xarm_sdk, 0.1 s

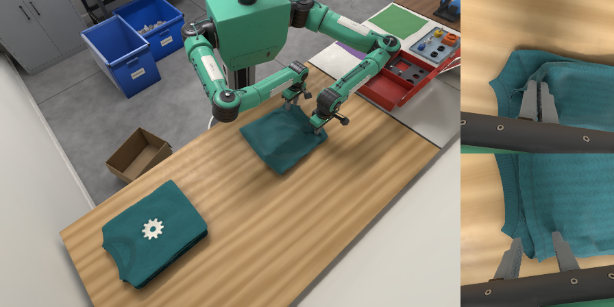R 358 116 863, 1 0 -100, 37 -93 0, 42. L 544 160 868, 0 0 -100, 36 -93 0, 3. Base. Camera 1130 -369 1900, -51 10 -86, 30 95 -7
right.set_servo_cartesian([358.4, 115.9, 863.2, 179.8, -0.4, 21.9])
right.set_gripper_position(321)
left.set_servo_cartesian([543.8, 159.9, 868.4, -179.9, 0.1, 21.0])
left.set_gripper_position(24)
base.move(0.0, 0.0, 0.0)

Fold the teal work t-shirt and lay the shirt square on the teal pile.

right.set_servo_cartesian([368.6, 120.6, 864.3, 179.8, -0.3, 22.0])
left.set_servo_cartesian([543.9, 159.9, 868.3, -179.9, 0.1, 21.0])
left.set_gripper_position(0)
base.move(0.1, -0.1, 0.0)
